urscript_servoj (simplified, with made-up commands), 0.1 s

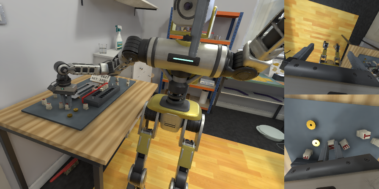R joints -47 36 60 108 -122 99 -46, 130 -565 42, 0 0 -100, 30 -96 0, 17. L joints 141 11 -121 63 141 -100 42, 458 83 464, 0 0 -100, 0 -100 0, 110. Torso joints 407. Base. Camera 698 18 491, -87 -24 -43, -31 95 9
right: servoj([-0.8224, 0.6308, 1.0499, 1.8893, -2.1294, 1.7294, -0.8077])
right: rq_move(215)
left: servoj([2.4681, 0.1948, -2.1070, 1.0976, 2.4685, -1.7534, 0.7394])
left: rq_move(0)
set_torso([0.407])
set_base([0.000, 0.000, 0.0000])

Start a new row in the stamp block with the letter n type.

right: servoj([-0.8425, 0.6429, 1.1125, 1.9259, -2.0919, 1.7845, -0.7951])
right: rq_move(224)
set_base([0.000, 0.000, -0.0001])
